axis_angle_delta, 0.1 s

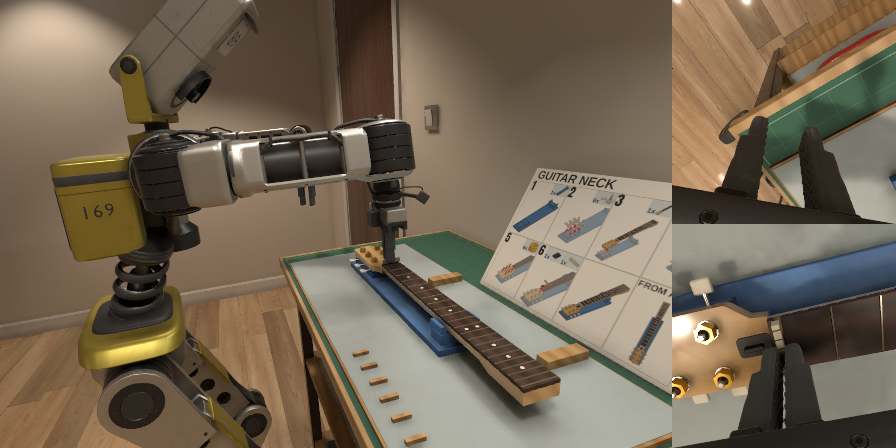R 485 -61 91, 0 0 -100, -14 -99 0, 4. L 438 346 164, 0 1 -100, 60 -80 0, 25. Base. Camera 39 -797 402, 38 89 -26, 91 -41 -8

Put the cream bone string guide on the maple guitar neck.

right position: 0.0 0.0 -0.8; rotation: -0.28 -0.85 0.46 0.1; gripper: 0.0
left position: 0.0 0.0 0.0
base: 0.0 0.0 0.0
